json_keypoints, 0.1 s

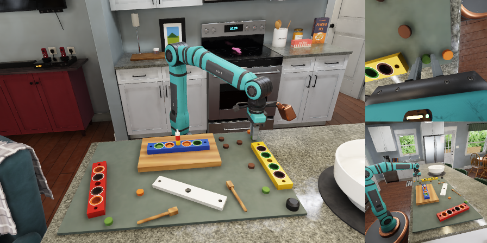R 406 444 33, 0 0 -100, -95 -30 0, 23. Base. Camera 1345 391 610, -84 -25 -48, -25 97 -5
{"arm": {"points": [405.7, 444.1, 152.9, 426.6, 450.8, 33.0, 385.3, 437.7, 32.9]}, "base": [0.0, 0.0, 0.000]}

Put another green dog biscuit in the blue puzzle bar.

{"arm": {"points": [407.8, 441.8, 165.5, 428.1, 448.2, 45.6, 387.7, 435.4, 45.5]}, "base": [-0.1, -0.1, 0.000]}
